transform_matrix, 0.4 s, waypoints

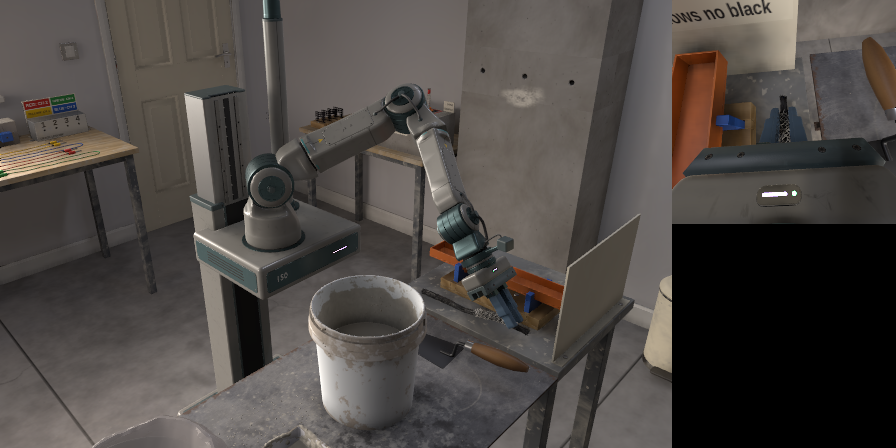R 692 113 888, 67 -1 -74, -1 -100 0, 13. Base. Camera 1146 -819 1567, -65 63 -42, 70 71 -2
matrix: 0.743 -0.011 0.669 0.692 -0.008 -1.000 -0.008 0.113 0.669 0.001 -0.743 0.888; gripper: 0.013
base: 0.000 0.000 0.000

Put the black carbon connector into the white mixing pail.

matrix: 0.729 -0.133 0.671 0.679 -0.095 -0.991 -0.093 0.095 0.678 0.004 -0.735 1.045; gripper: 0.000
